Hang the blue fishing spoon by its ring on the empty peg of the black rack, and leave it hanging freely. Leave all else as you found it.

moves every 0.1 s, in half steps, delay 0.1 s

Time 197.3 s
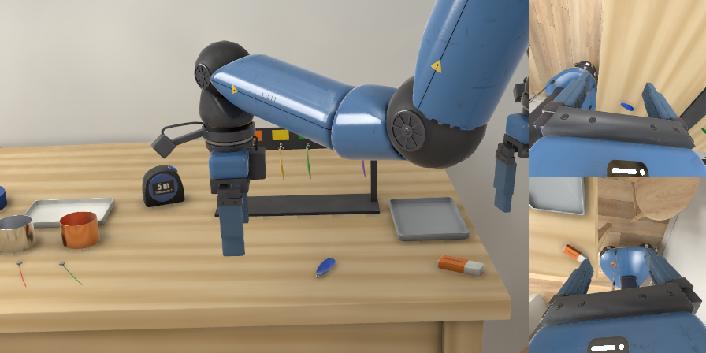C521 R594617509496600503597503525094e651561449 L487617493500600500503500600094e542560435

hold
R500498500 L500498500
Re500508500 Le500508500
Re500516500 L500498500e500516500
Re498522501 Le500522500
R500498500e498526501 L500498500e498526501
Re498532504 Le497532502
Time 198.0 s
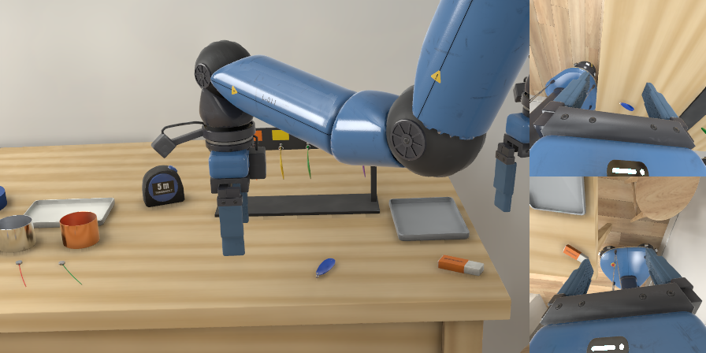C521 R594617509496600503597503525094e651566449 L487617493500600500503500600094e542565435

Re496536505 Le498536504
Re496536505 Le496536505
Re494536506 Le496536505
Re494536506 Le494534506
Re494532506 Le494532506
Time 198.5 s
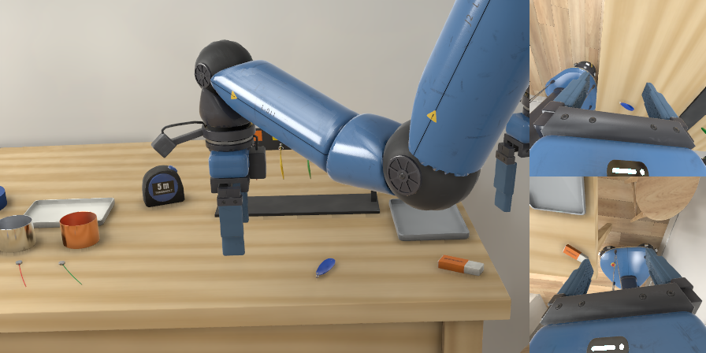C521 R594616509496600503597503525094e650574450 L487617493500600500503500600094e541573436

Re494528506 Le494528506
Re496524505 Le496524505
R500502500e496520505 L500502500e496520505
Re498514504 Le498514504
hold
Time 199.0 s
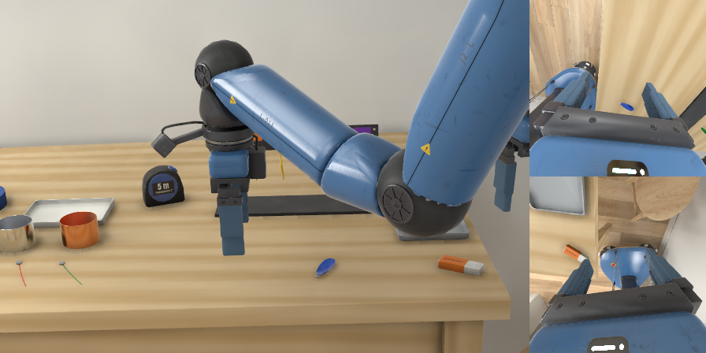C521 R594617509496600503597503525094e648582452 L487617493500600500503500600094e539581438

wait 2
R502500499
hold
R500500500
L505498501503496501500
L515498505505492501500
